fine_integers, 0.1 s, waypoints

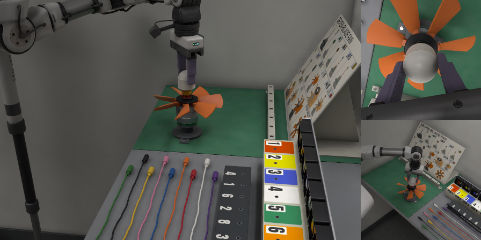R 723 22 990, 0 0 -100, -56 83 0, 46. Base. Camera 909 -1207 1437, -15 90 -42, 99 16 -1
72265,2184,99037,9210,-30010,40,4585,0,0,0

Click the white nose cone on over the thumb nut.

72253,2327,97331,9158,-30069,33,3596,-59,-55,-1
